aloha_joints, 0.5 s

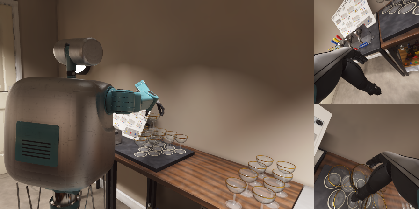R joints 88 9 -60 45 26 -99 77, 680 -229 238, -3 -1 -100, 58 -82 -1, 96, tips 15 -9 124, 21 103 125, 4 103 125. L joints 39 35 -68 142 8 -107 74, 347 115 91, 0 0 -100, -100 0 0, 88, tips 15 5 124, 21 -98 125, 4 -98 125. Torso joints 315. Base. Camera -773 -573 555, 96 22 -16, 23 -97 4
[0.680, 0.617, -1.184, 2.470, 0.144, -1.860, 1.296, 0.92, 0.015, 0.005, 0.124, 0.021, -0.098, 0.125, 0.004, -0.098, 0.125, 1.543, 0.164, -1.051, 0.784, 0.460, -1.730, 1.339, 1.00, 0.015, -0.009, 0.124, 0.021, 0.103, 0.125, 0.004, 0.103, 0.125, 0.315, 0.000, 0.000, 0.000]

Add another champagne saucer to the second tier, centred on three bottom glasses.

[0.680, 0.616, -1.184, 2.471, 0.144, -1.862, 1.296, 0.92, 0.015, 0.005, 0.124, 0.021, -0.098, 0.125, 0.004, -0.098, 0.125, 1.548, 0.315, -1.062, 0.978, 0.524, -1.815, 1.345, 1.00, 0.015, -0.009, 0.124, 0.021, 0.103, 0.126, 0.004, 0.103, 0.125, 0.314, 0.000, 0.000, 0.000]
